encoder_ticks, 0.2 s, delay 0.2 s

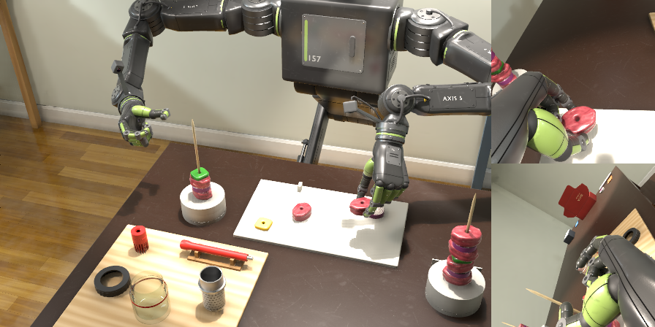R joints 80 81 -100 100 -141 -33 -41, 510 -284 212, 18 98 13, 98 -17 -6, 34, tips 16 13 109, 15 81 110, 7 43 74, -10 40 66, -21 39 60. L joints 83 56 -85 123 46 -78 108, 502 187 104, 18 -32 -93, -87 -50 0, 19, tips 15 -23 124, 15 -70 125, 7 -44 66, -9 -40 59, -21 -39 54. Torso joints 288. Base. Camera 1465 360 917, -74 -34 -59, -38 92 -5
2955,2970,906,3185,448,1677,1583,34,16,13,109,15,81,110,7,43,74,-10,40,66,-21,39,60,2995,2684,1078,3443,2573,1163,3273,19,15,-23,124,15,-70,125,7,-44,66,-9,-40,59,-21,-39,54,288,0,0,2048

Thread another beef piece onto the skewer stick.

2953,2969,906,3184,450,1676,1581,34,16,14,110,16,80,110,7,44,74,-10,40,65,-21,39,59,3052,2564,1120,3359,2686,1199,3115,4,16,-37,121,17,-57,122,7,-45,62,-10,-41,57,-21,-41,51,289,0,0,2048
